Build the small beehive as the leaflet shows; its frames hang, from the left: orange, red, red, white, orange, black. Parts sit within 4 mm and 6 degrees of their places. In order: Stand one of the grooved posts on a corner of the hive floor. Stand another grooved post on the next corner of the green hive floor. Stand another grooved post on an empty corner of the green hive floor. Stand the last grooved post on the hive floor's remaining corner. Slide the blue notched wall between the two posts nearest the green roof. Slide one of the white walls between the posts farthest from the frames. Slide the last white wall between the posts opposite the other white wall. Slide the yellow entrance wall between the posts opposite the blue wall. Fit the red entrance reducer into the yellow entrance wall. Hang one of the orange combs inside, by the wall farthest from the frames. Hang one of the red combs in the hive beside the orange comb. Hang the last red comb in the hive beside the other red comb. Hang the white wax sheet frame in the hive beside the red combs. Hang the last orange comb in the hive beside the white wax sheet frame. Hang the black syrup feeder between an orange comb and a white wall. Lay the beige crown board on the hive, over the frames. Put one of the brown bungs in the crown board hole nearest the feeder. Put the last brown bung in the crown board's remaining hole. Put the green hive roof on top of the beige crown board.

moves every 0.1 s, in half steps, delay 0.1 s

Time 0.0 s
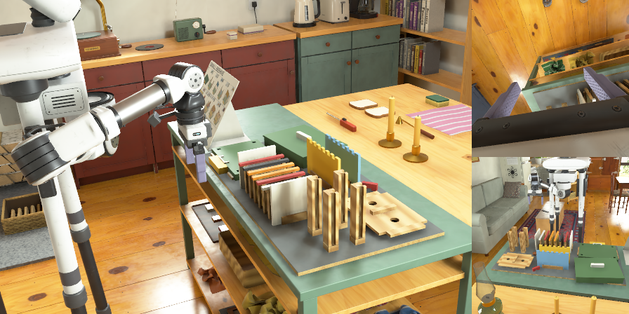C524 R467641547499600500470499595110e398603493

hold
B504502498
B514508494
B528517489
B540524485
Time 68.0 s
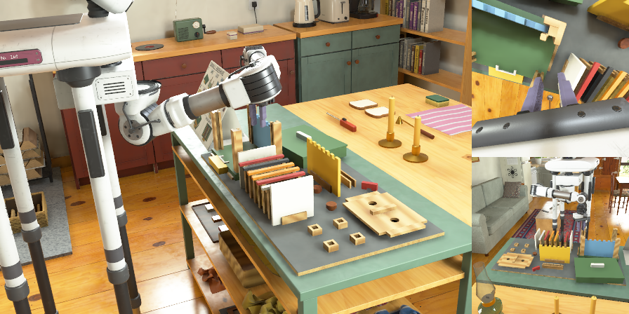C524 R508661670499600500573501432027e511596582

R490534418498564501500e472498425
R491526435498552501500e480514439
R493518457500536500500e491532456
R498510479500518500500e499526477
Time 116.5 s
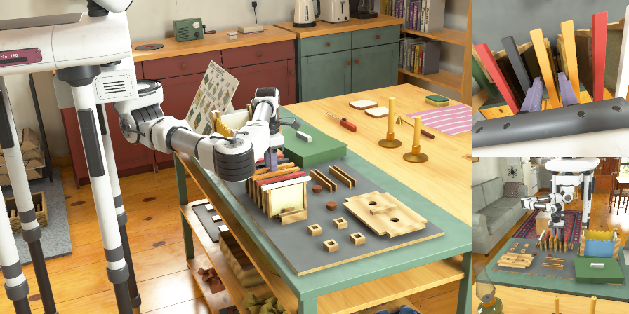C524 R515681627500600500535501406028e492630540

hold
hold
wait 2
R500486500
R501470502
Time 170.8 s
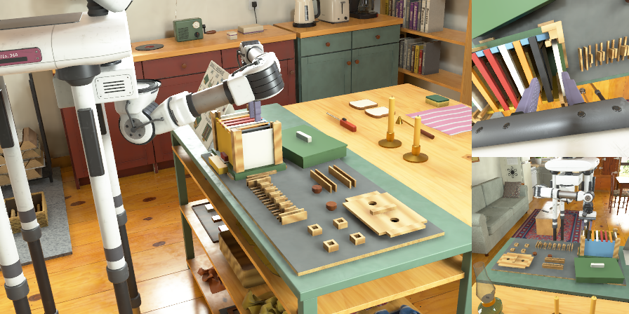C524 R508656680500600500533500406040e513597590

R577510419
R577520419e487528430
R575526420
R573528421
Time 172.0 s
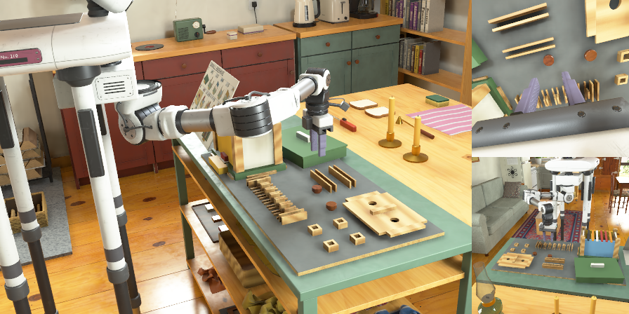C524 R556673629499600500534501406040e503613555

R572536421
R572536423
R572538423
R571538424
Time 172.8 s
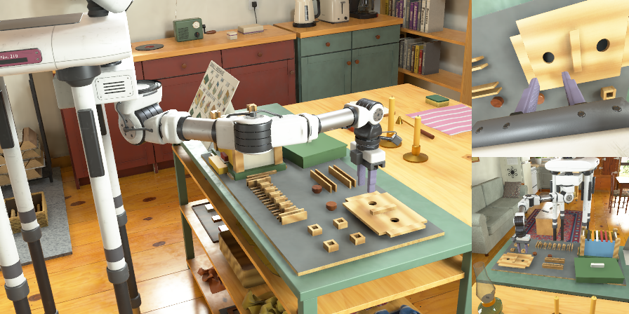C524 R584688598498600501534501406040e505622556

R536518462
R518508482
hold
hold
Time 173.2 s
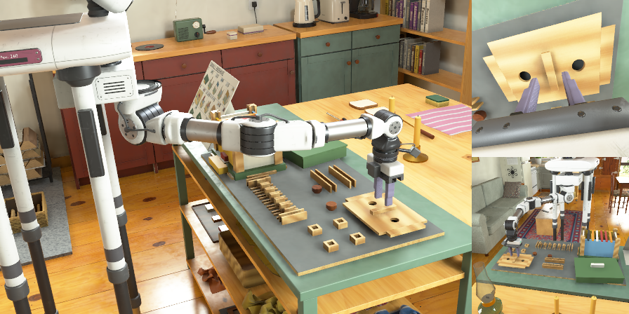C524 R592693589499600501534501406040e507625561

hold
R503516501
R503532501
R500538500
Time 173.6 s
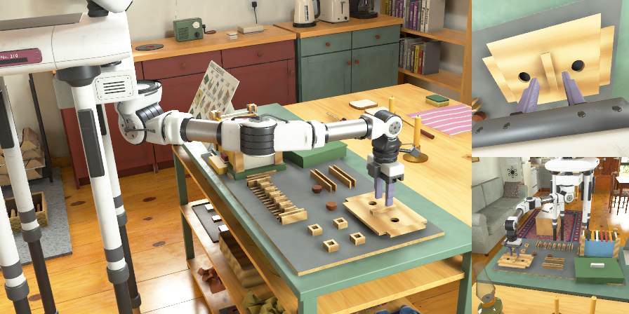C524 R593694589499600500534501406040e507626561

R498530501
R500516500
hold
hold
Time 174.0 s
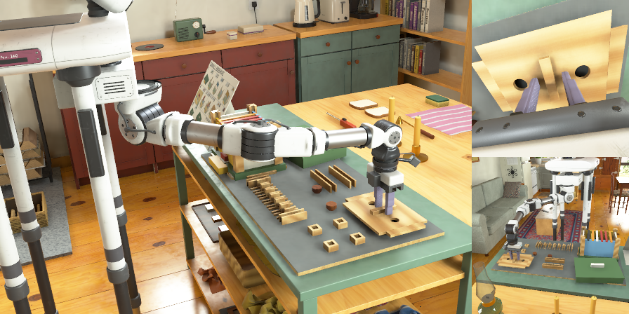C524 R593700589499600500534501406040e508629561

R500500500500500500468
hold
hold
hold
hold
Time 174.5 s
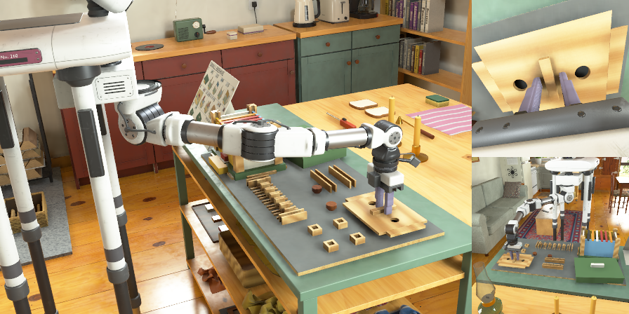C524 R593700589499600500534501406024e508629561

hold
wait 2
R500486500
R499466503
R493436509
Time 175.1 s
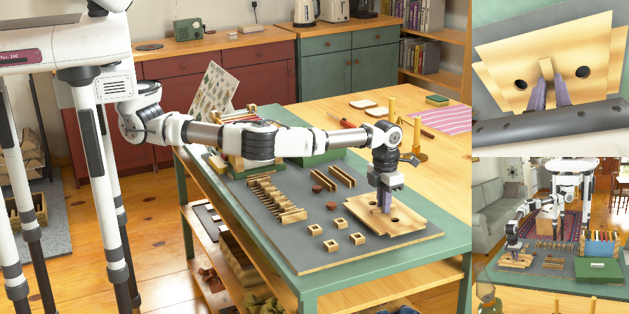C524 R593699589499600500534501406015e508629561

R482414520
R468408537
R455416553
R444430568
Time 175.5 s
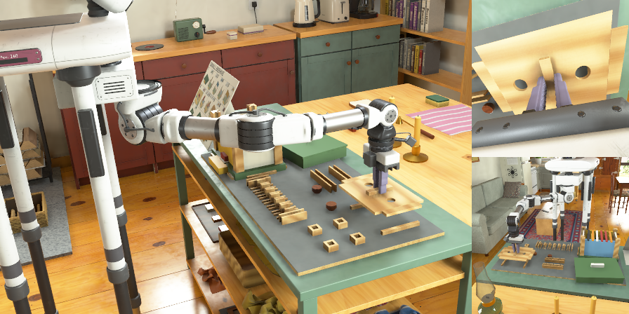C524 R589683593500600500534500406015e506620558

R438442575e488474486
R434452581e493480492
R432458582e495478498
R431464584e498474505
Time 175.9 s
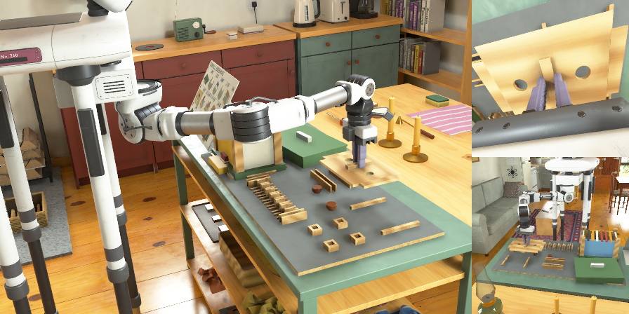C524 R576670608500600500534500406015e503613555

R430466587
R429468585
R429466585
R429466585
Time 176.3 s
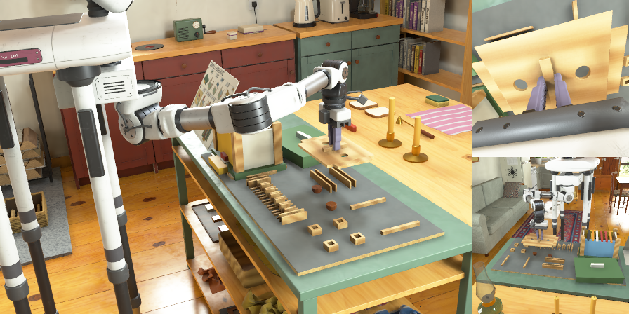C524 R562663626500600500534500406015e503607557

R429466585
R429468585
R431468584
R431468584
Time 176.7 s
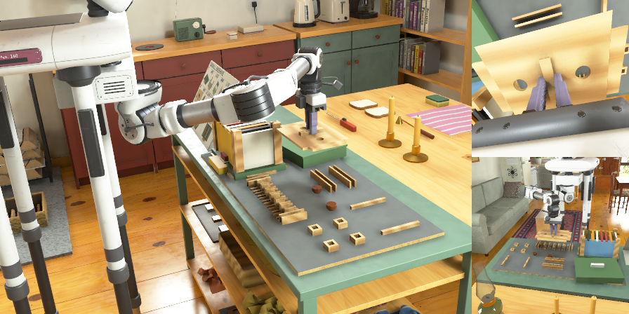C524 R547656643500600500534500406015e506602564

R431468584
R429470585
R429472585
R427476586
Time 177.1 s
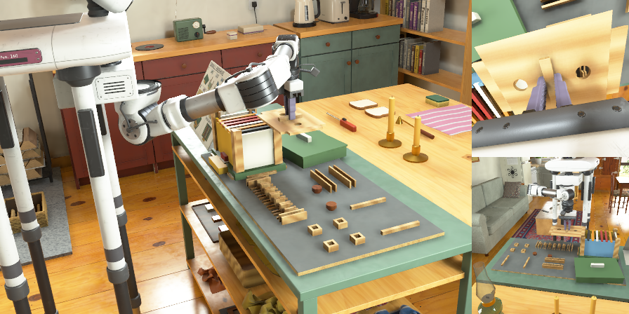C524 R532649661499600500534500406015e508596575

R427478586e512484571
R427482586e510486578
R428486588e506486579
R428494588e504492585
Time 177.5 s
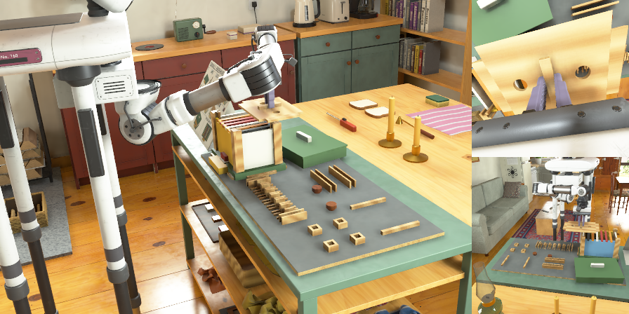C524 R517645679500600499534500406015e511592590

R429504585e510520589
R433526579e510534584
R444544568e506530573
R463548543
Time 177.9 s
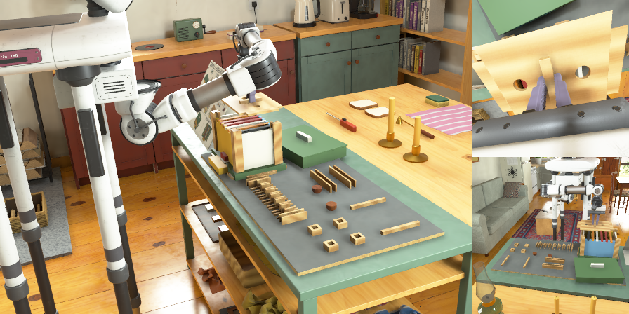C524 R502646697500600499534499406015e512595608

R484540519
R495526504
R500512500
R500504500
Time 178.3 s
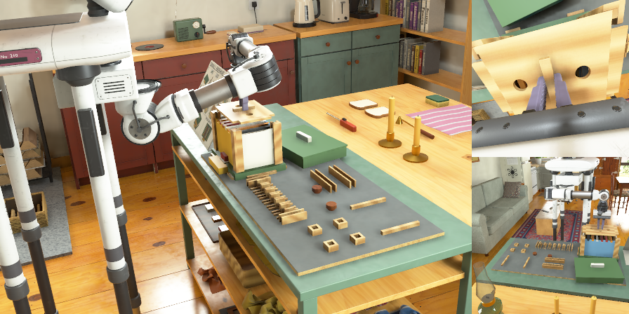C524 R497655703500600499534499406015e513598615

hold
hold
hold
R500500500
R500506500
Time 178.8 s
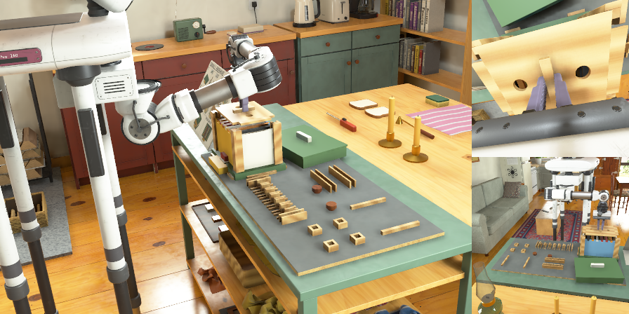C524 R497656703500600499534500406015e513599615

R500510500
R500510500
R499510498
R499510498
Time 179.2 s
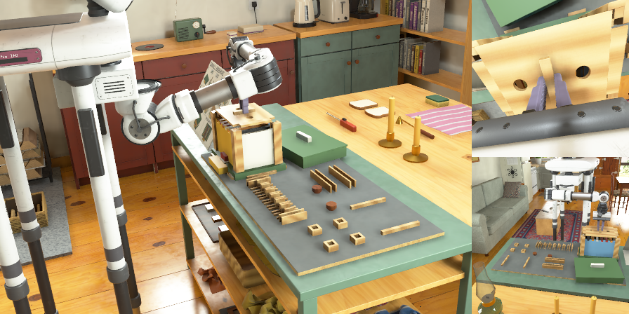C524 R497658703500600499534500406015e513599615

R500510500
R500510500
R500510500
R500508500
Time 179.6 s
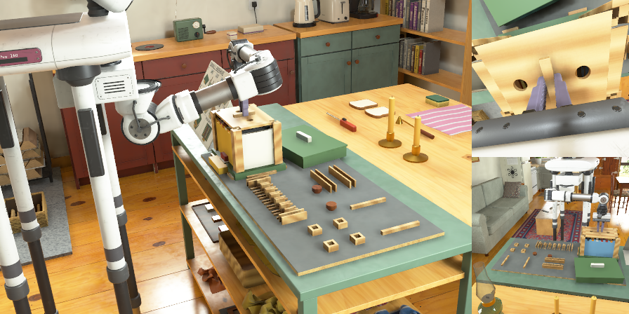C524 R497660703499600499534499406015e514601615

R501508502
R500510500
R500510500
R500510500
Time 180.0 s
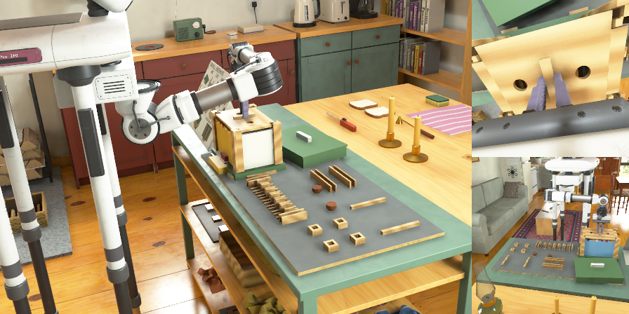C524 R497662703500600499534500406015e514601615

R500510500
R500510500
R500508500
hold
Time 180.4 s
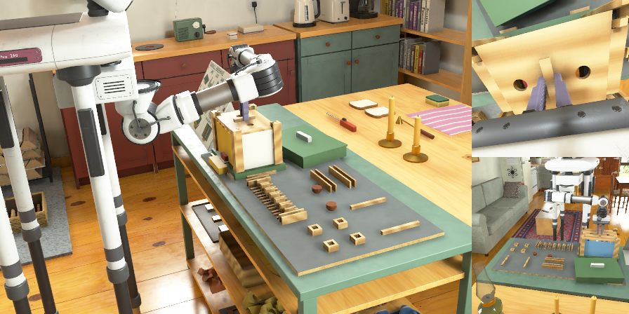C524 R497664703500600499534500406015e514602615

hold
R500500500
hold
hold
hold
hold
hold
R500500500500500500515
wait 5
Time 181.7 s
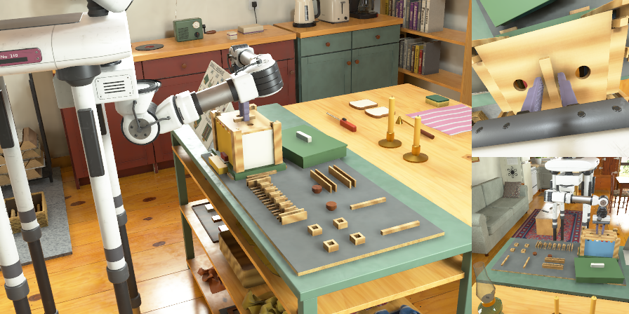C524 R497664703500600499534500406030e514602615

hold
hold
R500480500
R501456497500500500522
R507430486
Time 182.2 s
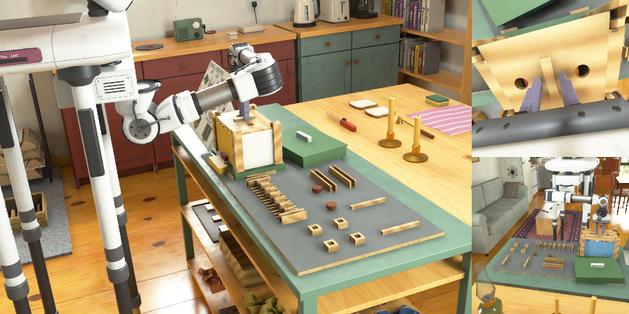C524 R497661703500600499534500406030e514602615

R517416474
R534434445
R548464422
R557496408
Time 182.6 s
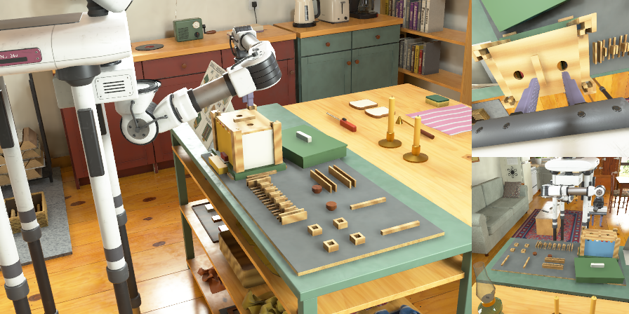C524 R502647695500600500534500406047e513595608

R559516407
R557532408
R556540410e494532412
R556546410e491538415
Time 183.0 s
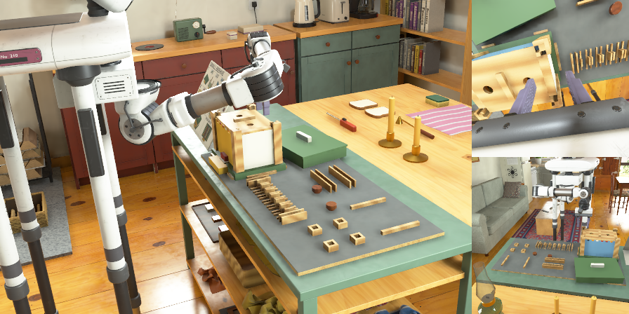C524 R514651675499600500534500406052e512597588

R555548413
R555550413
R554552415
R554554415
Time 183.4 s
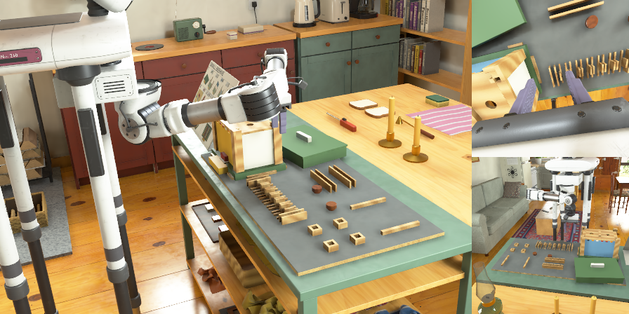C524 R526661657499600500534501406052e509605570

R552556416
R552556416
R554554415
R554554415
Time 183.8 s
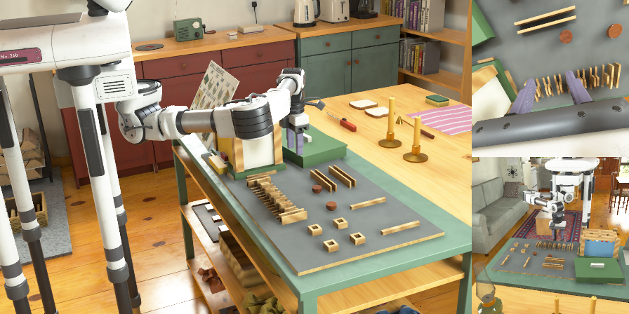C524 R537673639499600500534501406052e504612557

R552556416
R552554414
R554554415
R552554416
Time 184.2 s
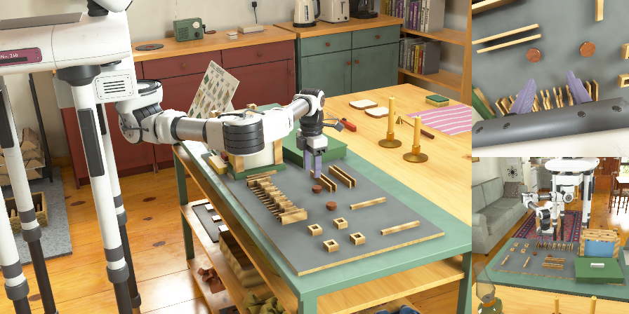C524 R548685622499600501534501406052e499618547

R550552421e481536475
R539540437e486528482
R527528455
R513514478
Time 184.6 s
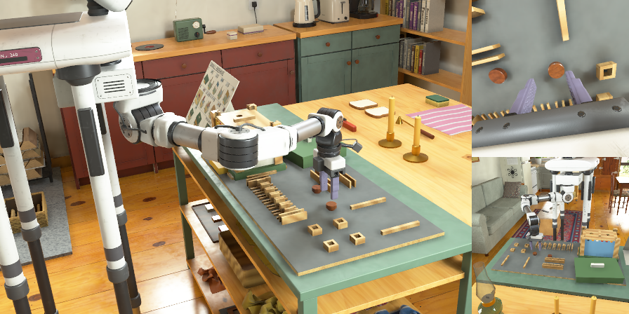C524 R557694607499600501534501406052e495625543

hold
hold
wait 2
R501516502
R501532502
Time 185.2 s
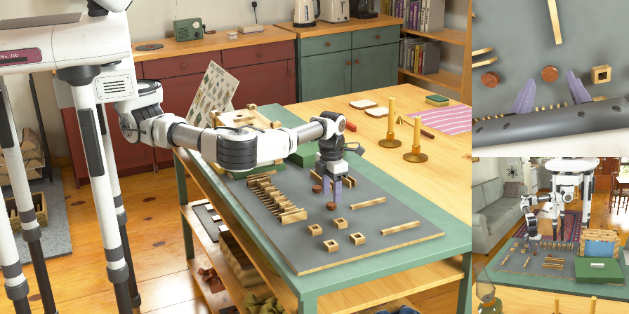C524 R558696605499600501534501406052e494626542

R500538500
R500530500
R500516500
R500506500
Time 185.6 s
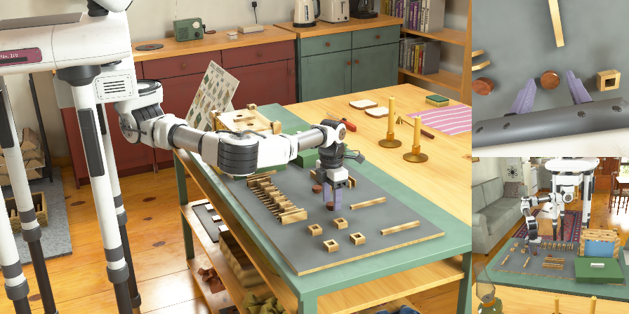C524 R558702605499600501534501406052e495629542

hold
R500500500500500500468
hold
hold
hold
